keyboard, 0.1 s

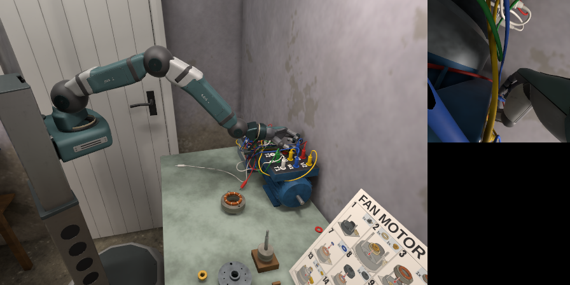R 298 475 801, 74 31 -59, 64 -10 76, 7, tips 17 32 106, 18 64 108, 6 43 75. Base. Camera 657, -2 49 87, 100 3 0

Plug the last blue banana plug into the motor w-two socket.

> a8 r8 w6 x1
